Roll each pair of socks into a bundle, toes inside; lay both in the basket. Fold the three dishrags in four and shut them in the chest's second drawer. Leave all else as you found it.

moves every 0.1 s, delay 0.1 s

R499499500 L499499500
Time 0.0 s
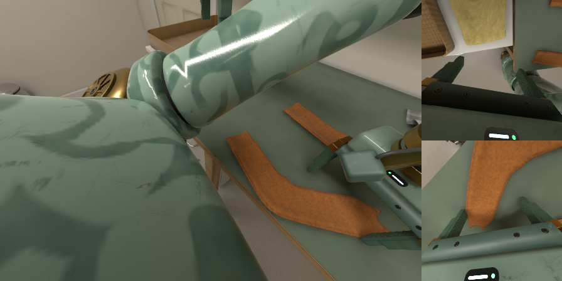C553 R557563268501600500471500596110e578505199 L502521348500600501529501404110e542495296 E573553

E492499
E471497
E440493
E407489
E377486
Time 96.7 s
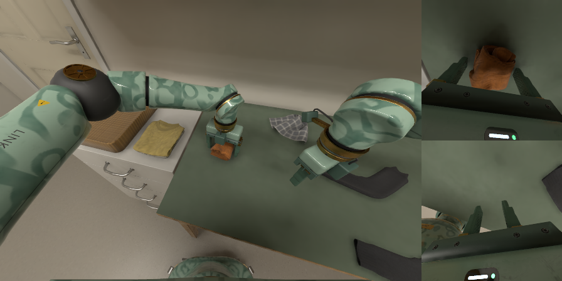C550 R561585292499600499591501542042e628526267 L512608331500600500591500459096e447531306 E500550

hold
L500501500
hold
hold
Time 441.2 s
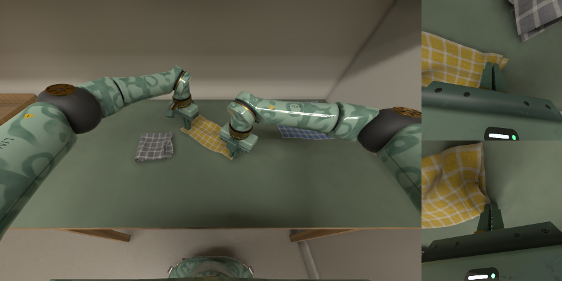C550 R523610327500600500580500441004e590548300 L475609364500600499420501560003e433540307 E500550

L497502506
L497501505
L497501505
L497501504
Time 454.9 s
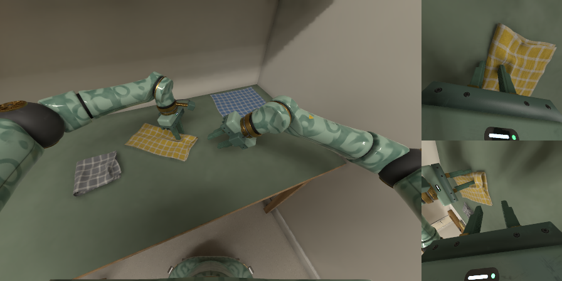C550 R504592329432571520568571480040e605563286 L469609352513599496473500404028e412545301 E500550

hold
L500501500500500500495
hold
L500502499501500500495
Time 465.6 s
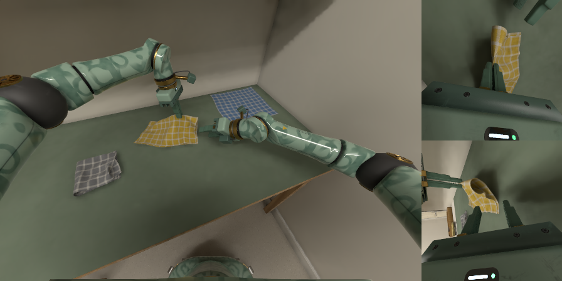C550 R496600348424552539563574523046e598569288 L470590362514599497482499402002e421535304 E500550

hold
hold
hold
hold
R500500501501499500500
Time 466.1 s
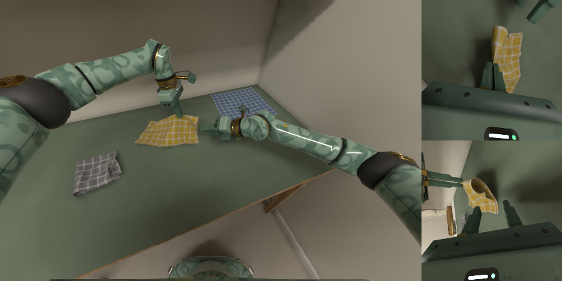C550 R497600349424552538563574524046e598568288 L471591363514599497483499402002e421535305 E500550

R500500504502498499500
R500500505502497498500
R500500505502497498503
R500500505502498498500
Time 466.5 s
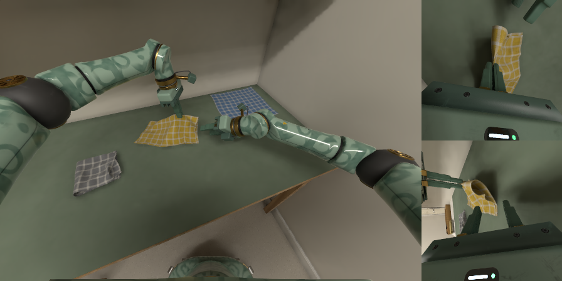C550 R497600350423553537563573527046e598568289 L471591363514599497483499402002e421535305 E500550

R500500505502498498500
R500500505502497498500
R500500505502497498500
R500500505502498498500
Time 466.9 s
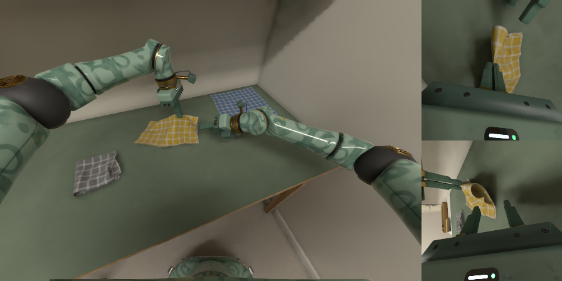C550 R497601353424554535564570532049e597566290 L471591363514599497483499402002e421535305 E500550

R500499505502498499500
R500500505502497499500
R500500505502497498500e497494505
R499500504
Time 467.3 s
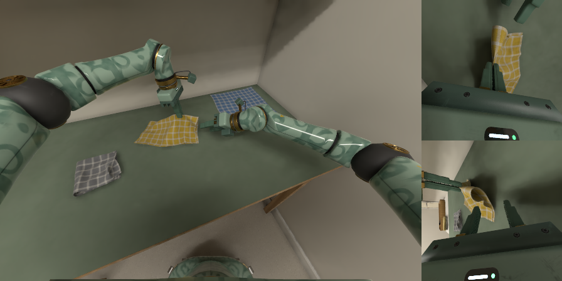C550 R497601355423555534564568536049e595565291 L471591363514599497483499402002e421535305 E500550

R497499502
R495499500
R494499500
R494499499
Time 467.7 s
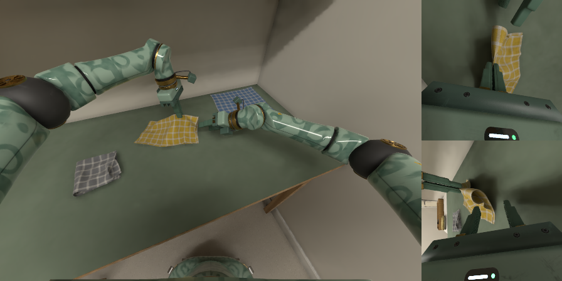C550 R495601356424555534565567537049e594564293 L471591363514599497483499402002e421535305 E500550

R494499499
R494499499
R494500500
R494500500
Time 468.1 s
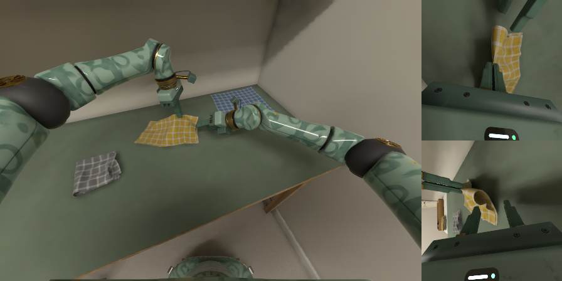C550 R493601356424555534565567537049e592564294 L471591363514599497483499402002e421535305 E500550

R494499499
R494499499
R494499499
R494500500
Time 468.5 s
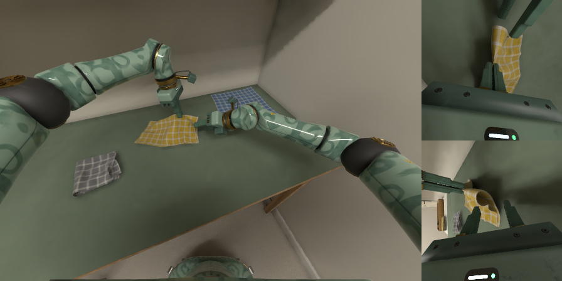C550 R490601356424555534565567537049e590564294 L471591363514599497483499402002e421535305 E500550

R494500500
R495499499
R494499499
R494499499
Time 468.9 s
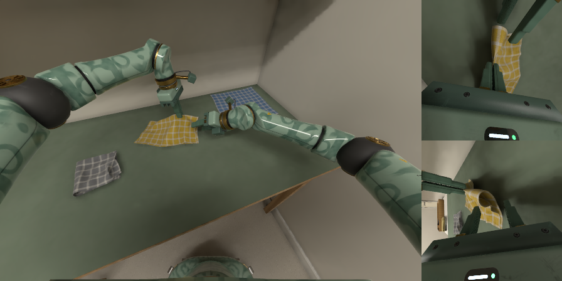C550 R488601356424555534565567537049e588565295 L471591363514599497483499402002e421535305 E500550

R494499499
R494499500
R494499500
R494500499
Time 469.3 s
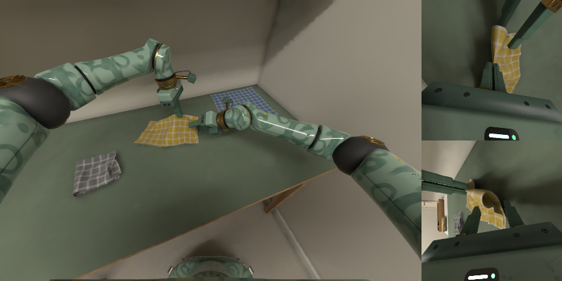C550 R485601356424555534565567537049e586565296 L471591363514599497483499402002e421535305 E500550

R494500499
R494499500
R495499500
R495499499
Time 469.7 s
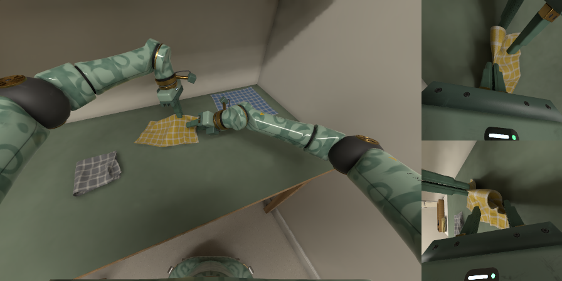C550 R483601356424555534565567537049e584565297 L471591363514599497483499402002e421535305 E500550

R496499499
hold
hold
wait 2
R500500500500500500493
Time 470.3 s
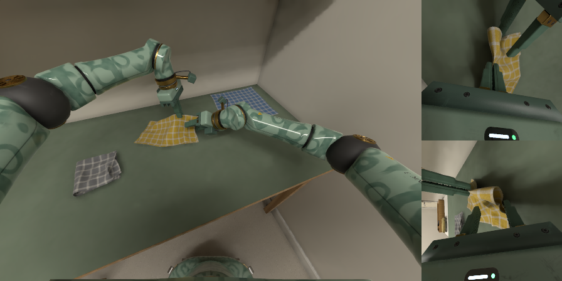C550 R481601356424555534565567537049e582565297 L471591363514599497483499402002e421535305 E500550

R499501500500500500484
R498501500
R498500500500500500492
R498500500
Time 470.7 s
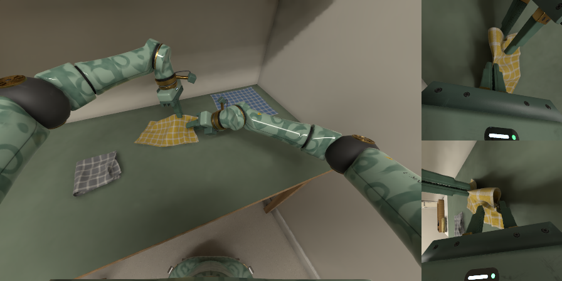C550 R481601357424555534565567537033e582565297 L471591363514599497483499402002e421535305 E500550

R498501500500500500490
R498501500500500500490
hold
R499500500
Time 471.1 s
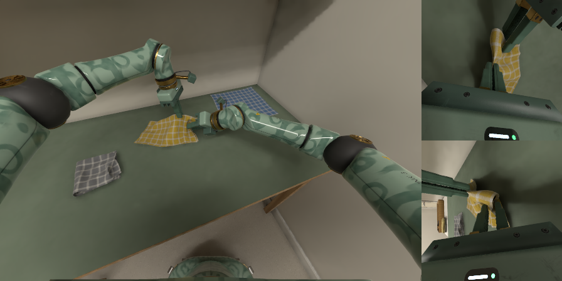C550 R480602357424555534565567537015e581565297 L471591363514599497483499402002e421535305 E500550

R499500499501500500493
hold
R500499499500500500503
hold
